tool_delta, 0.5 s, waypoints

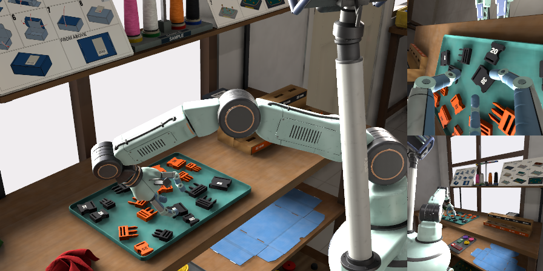R -92 829 1215, 61 71 35, -61 71 -36, 61, tips 0 -39 147, 33 19 147, -33 19 147. Base. Camera 879, 0 46 89, 100 1 0

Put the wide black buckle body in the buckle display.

R503515517500500500490t500506500i496497500m504497500 B500500500
